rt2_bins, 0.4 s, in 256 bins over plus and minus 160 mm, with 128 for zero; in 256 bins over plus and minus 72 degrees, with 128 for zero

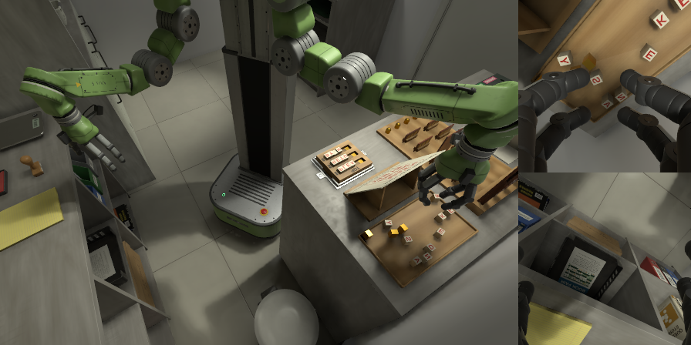R 503 -250 120, 0 0 -100, 0 100 0, 126, tips 18 -74 147, 18 74 147, -18 74 147, -18 -74 147. L 262 671 162, 11 2 -99, -16 99 0, 24, tips 18 20 147, 18 -20 146, -18 -20 146, -18 20 147. Base. Camera 750 458 736, -52 -30 -80, -45 89 -4

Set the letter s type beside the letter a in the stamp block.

0 128 128 128 128 128 128 0 128 128 128 128 128 128 128 128 128 128 128 128 173 134 68 129 119 162 207 128 128 128 128 128 128 128 128 128 128 128 128 128 128 128
